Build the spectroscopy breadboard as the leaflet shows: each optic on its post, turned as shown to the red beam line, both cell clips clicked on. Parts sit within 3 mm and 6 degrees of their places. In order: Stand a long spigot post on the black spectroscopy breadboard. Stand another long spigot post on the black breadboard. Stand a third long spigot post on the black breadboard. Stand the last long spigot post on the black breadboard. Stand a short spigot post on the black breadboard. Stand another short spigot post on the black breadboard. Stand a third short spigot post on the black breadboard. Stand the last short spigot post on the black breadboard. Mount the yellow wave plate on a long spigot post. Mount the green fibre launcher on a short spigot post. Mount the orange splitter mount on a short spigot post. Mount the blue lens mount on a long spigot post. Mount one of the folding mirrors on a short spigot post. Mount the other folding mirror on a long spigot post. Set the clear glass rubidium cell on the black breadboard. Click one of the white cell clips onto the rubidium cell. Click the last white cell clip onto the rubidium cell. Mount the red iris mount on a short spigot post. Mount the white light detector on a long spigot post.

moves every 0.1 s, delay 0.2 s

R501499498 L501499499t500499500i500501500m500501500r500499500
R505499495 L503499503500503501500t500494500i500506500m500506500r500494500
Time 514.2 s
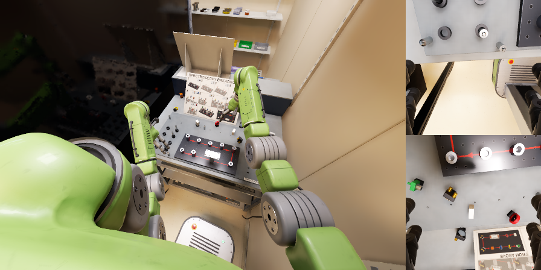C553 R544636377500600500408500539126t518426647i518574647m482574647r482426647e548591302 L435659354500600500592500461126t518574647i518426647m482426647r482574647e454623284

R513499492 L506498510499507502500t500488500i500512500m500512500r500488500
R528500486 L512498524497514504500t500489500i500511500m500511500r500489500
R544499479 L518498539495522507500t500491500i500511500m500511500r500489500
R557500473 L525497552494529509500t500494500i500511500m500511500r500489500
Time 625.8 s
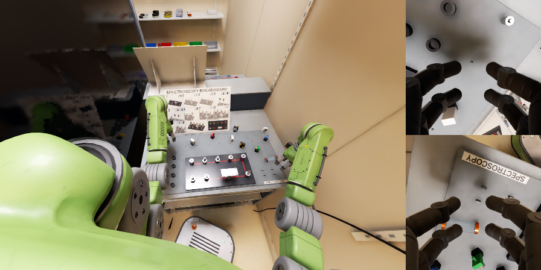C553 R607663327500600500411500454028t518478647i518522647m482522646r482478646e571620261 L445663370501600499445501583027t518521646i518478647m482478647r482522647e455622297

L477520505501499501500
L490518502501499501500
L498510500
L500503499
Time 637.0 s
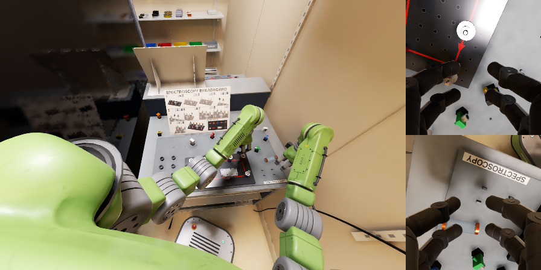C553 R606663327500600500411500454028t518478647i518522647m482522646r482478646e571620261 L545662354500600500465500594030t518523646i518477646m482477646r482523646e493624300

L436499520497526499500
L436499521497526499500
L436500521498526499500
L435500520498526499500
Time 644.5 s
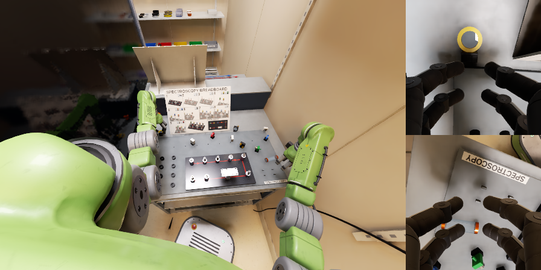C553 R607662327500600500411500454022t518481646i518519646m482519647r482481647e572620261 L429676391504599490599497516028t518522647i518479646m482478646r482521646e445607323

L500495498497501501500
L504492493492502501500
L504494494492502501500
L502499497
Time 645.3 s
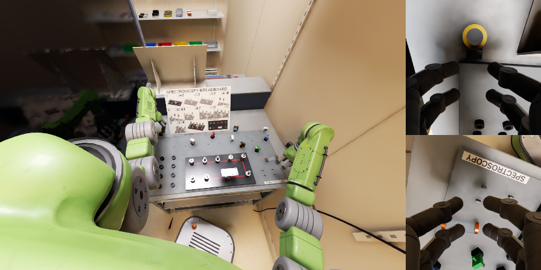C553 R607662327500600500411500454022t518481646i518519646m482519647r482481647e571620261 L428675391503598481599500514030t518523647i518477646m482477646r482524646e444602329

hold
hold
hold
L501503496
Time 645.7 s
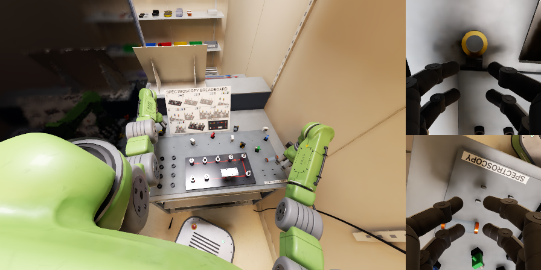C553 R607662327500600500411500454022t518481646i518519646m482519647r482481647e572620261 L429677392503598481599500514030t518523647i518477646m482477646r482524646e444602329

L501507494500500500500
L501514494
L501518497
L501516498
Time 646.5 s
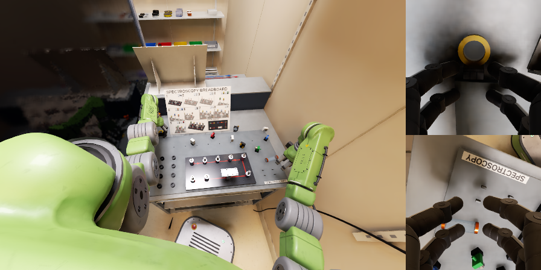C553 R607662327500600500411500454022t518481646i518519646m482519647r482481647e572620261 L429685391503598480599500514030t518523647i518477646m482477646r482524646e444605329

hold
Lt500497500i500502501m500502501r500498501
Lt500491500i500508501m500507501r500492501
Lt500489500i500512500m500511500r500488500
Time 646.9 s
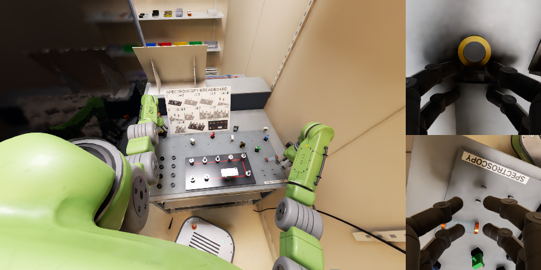C553 R607662327500600500411500454022t518481646i518519646m482519647r482481647e572620261 L429685391503598481599500514030t518522647i518477646m482477646r482524646e444605329

Lt500494500i500506500m500508500
L500501498t500500499i500501499m500506500r500492499
Lt500494498i500508497m500504499r500496498
Lt500487495i500516494m500512495r500490495
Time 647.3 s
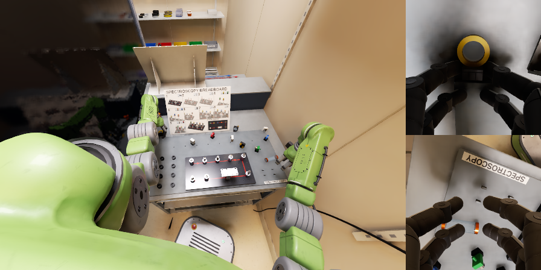C553 R607663327500600500411500454022t518481646i518519646m482519647r482481647e571620261 L429685391503598481599500514020t518517648i518481648m482486647r482514647e444605330

Lt500482493i500525490m500519491r500482491
Lt500481492i500528488m500519490r500482491
hold
L501498498m500513493r500487494
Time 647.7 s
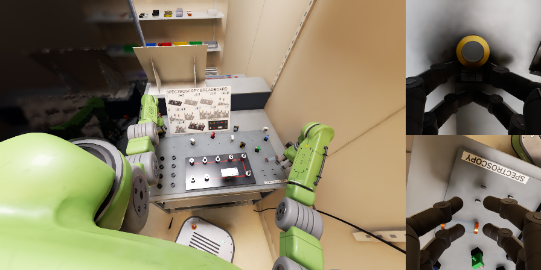C553 R607662327500600500411500454022t518481646i518519646m482519647r482481647e572620261 L429685391503598481599500514016t518515647i518482647m482495643r482506643e444605329

L501496498
L500494499
L500492499
L500489498
L501488498
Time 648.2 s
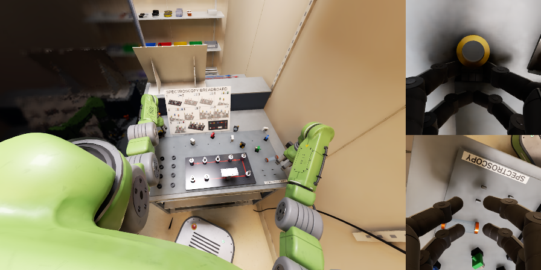C553 R607662327500600500411500454022t518481646i518519646m482519647r482481647e572620261 L429684391503598481599500514016t518515647i518482647m482495643r482506643e444605329

L501488498
L501488498
L500490498
L500492499
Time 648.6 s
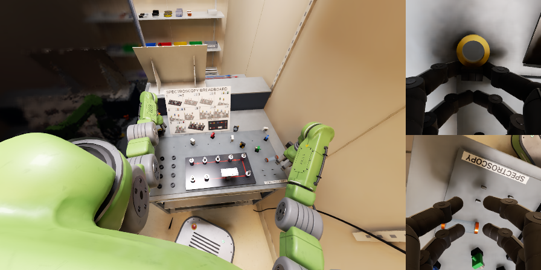C553 R607662327500600500411500454022t518481646i518519646m482519647r482481647e572620261 L429680391503598481599500514016t518515647i518482647m482495643r482506643e444604328

L501495498
hold
hold
hold
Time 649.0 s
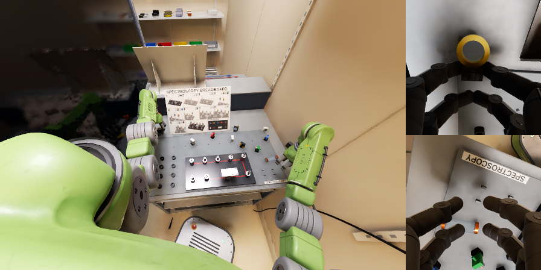C553 R607662327500600500411500454022t518481646i518519646m482519647r482481647e572620261 L429677391503598481599500514016t518515647i518482647m482495643r482506643e445603328

L501492499
L502484499
L508471500503501499500
L518459501507502497500
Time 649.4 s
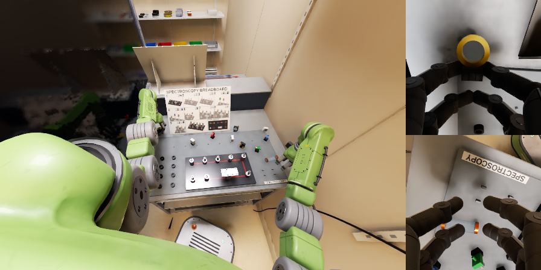C553 R607662327500600500411500454022t518481646i518519646m482519647r482481647e572620261 L429675391503598481599500514016t518515647i518482647m482495643r482506643e445602328

L531449503512504495500
L542446505515506494500
L550445506517507494500
L553444507518507494500
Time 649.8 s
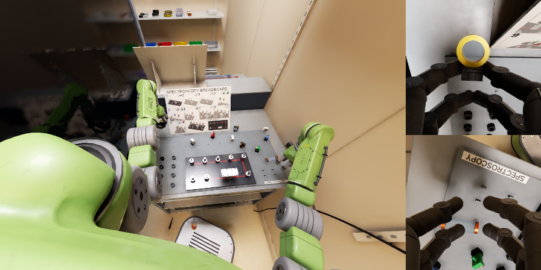C553 R607662327500600500411500454022t518481646i518519646m482519647r482481647e572620261 L441656393508600497599492508016t518515647i518482647m482495643r482506643e450602320

L556445507519507494500
R500499500 L557447507520506494500
R498494503501498501500 L558456505520506494500
R495487509502495501500 L559466504520507495500
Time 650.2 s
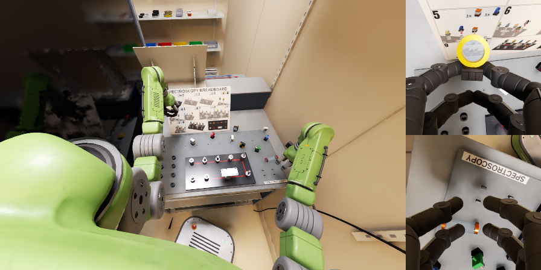C553 R607662327500600500411500454022t518481646i518519646m482519647r482481647e572620261 L463633398516596523599485495016t518515647i518483647m482495643r482506643e457603312

R491476519503491502500 L561480502520507496500
R488465529505487503500 L562492501521506496500
R485456536507483504500 L563501499521505497500
R482451539508481504500 L563503497522505497500
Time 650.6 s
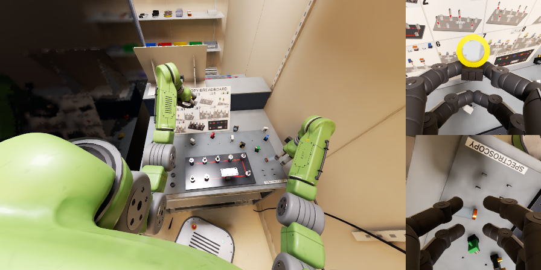C553 R603653335497600504417499444022t518481646i518519646m482519647r482481647e573614267 L489624400524585547597483481016t518515647i518483647m482495643r482506643e465611305

R482449541508481503500 L564504494522505498500
R482449541508481503500 L564504492522505498500
R482449541509481503500 L564504490522504499500
R482450540510481502500 L562505488522503499500
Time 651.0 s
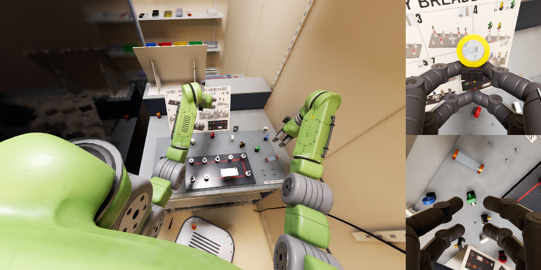C553 R596633353490599512436503423022t518481646i518519646m482519647r482481647e574600279 L516625399530566569595488470016t518515647i518483647m482495643r482506643e473623294

R483450539511481502500 L560505487523503500500
R483450538511482502500 L558504486523503500500
R487454532509485501500 L555504485523502500500
R490460525508489500500 L553504484523501501500
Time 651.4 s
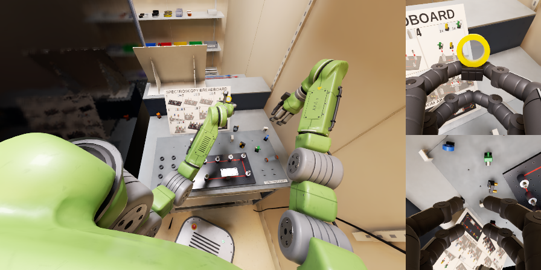C553 R588613370482596521459512410022t518481646i518519646m482519647r482481647e575584290 L541626394533542584593499464016t518515647i518483647m482495643r482506643e478631285

R493471514505494500500 L551504484523501501500
R496482505503497500500 L550503485523501501500
R499491500 L547504486522500502500
L545503486522499502500
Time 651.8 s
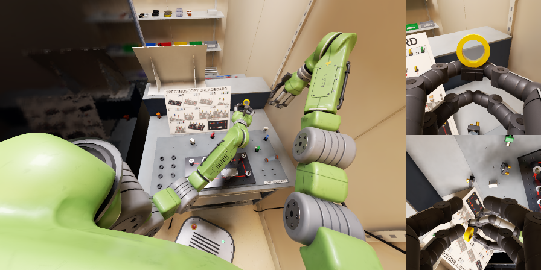C553 R585600378479594525469518407022t518481646i518519646m482519647r482481647e576573295 L562626389533514593593511465016t518515647i518483647m482495643r482506643e484635282

R500500499 L541502488521499501500
L535501490518499501500t500485493i500522491m500510495r500491495
L524500493513499501500t500490496i500515495m500503499r500497499
L514499495509499500500t500491497i500513496m500501500r500499500
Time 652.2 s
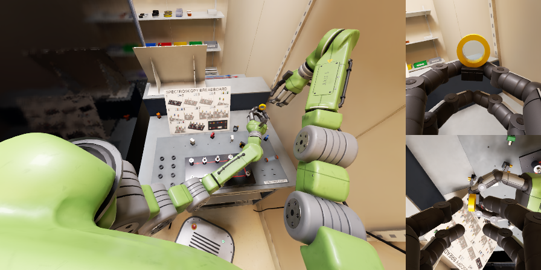C553 R585599378479594526469519407022t518481646i518519646m482519647r482481647e575573295 L580627384531488594593523472016t518515647i518483647m482495643r482506643e494635284

L505498497
L500498498502500500500i500514495
hold
hold
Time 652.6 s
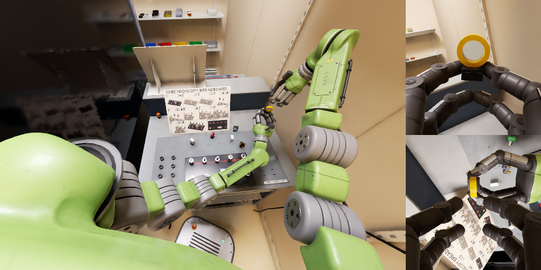C553 R585599378479594526469519407022t518481646i518519646m482519647r482481647e575573295 L584627383530480593593526475017t518515647i518482647m482494644r482507644e498634284

hold
hold
L498499500
R498499499 L497499500
hold
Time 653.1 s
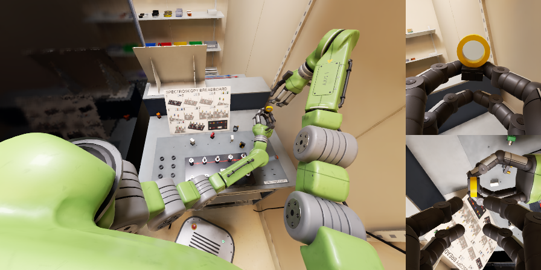C553 R585599378479594526469519407022t518481646i518519646m482519647r482481647e575573295 L584627383530480593593526475017t518515647i518482647m482494644r482507644e498634285

hold
L499499500
hold
R498503499500499500500
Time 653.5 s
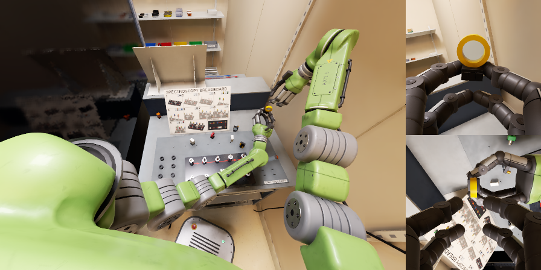C553 R585599378479594526469519407022t518481646i518519646m482519647r482481647e575573295 L583627383530480593593526475017t518515647i518482647m482494644r482507644e498634285

R496512501500498501500
R494519503500498501500
R494521504
R494518503500499500500
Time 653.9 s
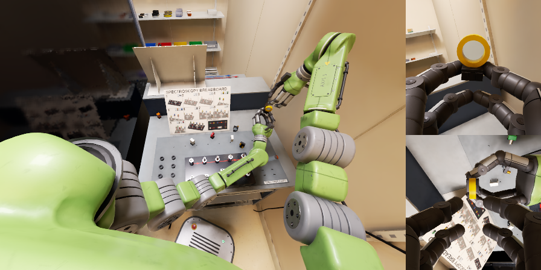C553 R584604379477594525471518406022t518481646i518519646m482519647r482481647e575576296 L583627383530480593593526475017t518515647i518482647m482494644r482507644e498634285

R494514502
R495511501
R497508501
R497505500
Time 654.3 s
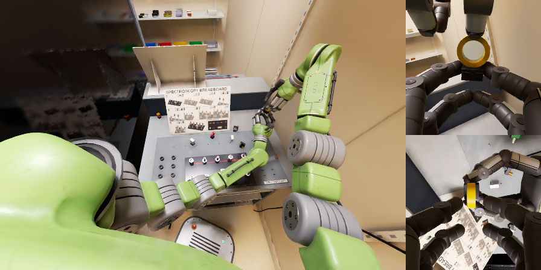C553 R582611381477594525472518406022t518481646i518519646m482519647r482481647e574580296 L583627383530480593593526475017t518515647i518482647m482494644r482507644e498634285

R498502500
hold
hold
hold
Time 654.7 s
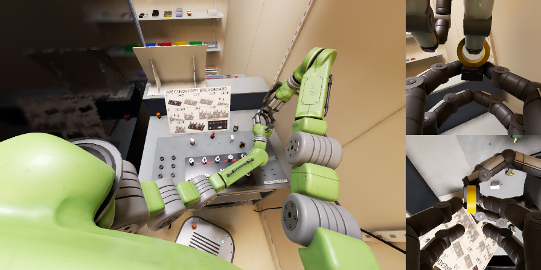C553 R582612381477594525472518406022t518481646i518519646m482519647r482481647e574581297 L583627383530480593593526475017t518515647i518482647m482494644r482507644e498634285

Rt500504500i500495500m500495500r500505500
hold
Rt500504500m500495500r500505500
Rt500504500i500495500m500495500r500505500
Rt500504500i500496500
Rt500503499i500496498m500495498r500505498
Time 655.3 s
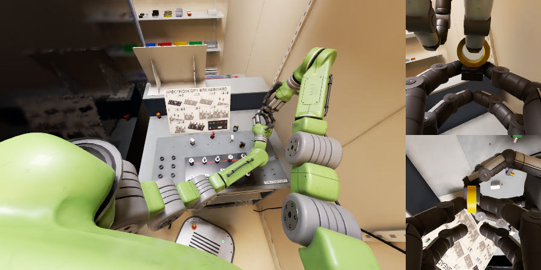C553 R582612381477594525472518406013t518486646i518514646m482514647r482486647e574581297 L583627383530480593593526475017t518515647i518482647m482494644r482507644e498634285

Rt500506498i500491496m500490496r500510496
Rt500508496i500487494m500487494r500513494
hold
Rt500508497i500488496
